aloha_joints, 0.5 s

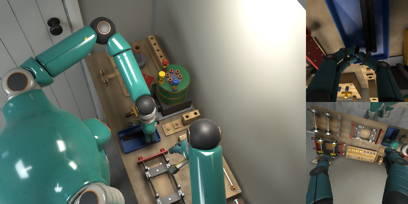R joints 126 98 -73 120 128 -109 -34, 295 -302 405, 1 -1 -100, 0 100 -1, 126, tips 0 -75 146, 12 74 147, -12 74 147. L joints 107 30 -104 108 -95 53 157, 361 -38 41, 4 -13 -99, 56 82 -8, 2, tips 0 10 145, 12 -12 147, -12 -5 146. Torso joints 472. Base. Camera 30 -445 1277, 31 38 -87, 80 -61 2
[1.865, 0.521, -1.812, 1.885, -1.649, 0.919, 2.737, 0.01, 0.000, 0.010, 0.145, 0.012, -0.012, 0.147, -0.012, -0.005, 0.146, 2.194, 1.715, -1.279, 2.103, 2.241, -1.902, -0.590, 1.00, 0.000, -0.075, 0.146, 0.012, 0.074, 0.147, -0.012, 0.074, 0.147, 0.472, 0.000, 0.000, 0.000]

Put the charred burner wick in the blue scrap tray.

[1.851, 0.512, -1.821, 1.877, -1.669, 0.911, 2.744, 0.02, 0.000, 0.011, 0.145, 0.012, -0.013, 0.147, -0.012, -0.006, 0.146, 2.194, 1.715, -1.279, 2.103, 2.241, -1.902, -0.590, 1.00, 0.000, -0.075, 0.146, 0.012, 0.074, 0.147, -0.012, 0.074, 0.147, 0.473, 0.000, 0.000, 0.000]
